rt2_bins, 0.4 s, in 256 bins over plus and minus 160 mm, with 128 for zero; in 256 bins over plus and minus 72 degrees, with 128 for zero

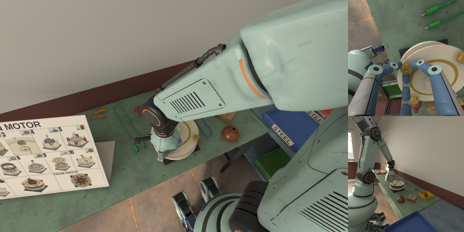R 251 114 103, 0 0 -100, 73 -69 0, 22, tips 0 -18 147, 16 9 147, -17 10 147. Base. Head -25 55. Camera 46 179 623, 52 -24 -82, -42 -91 0

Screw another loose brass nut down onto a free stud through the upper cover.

0 128 128 128 128 128 48 247 128 136 123 117 122 121 141 119 121 128 128 128 128 128
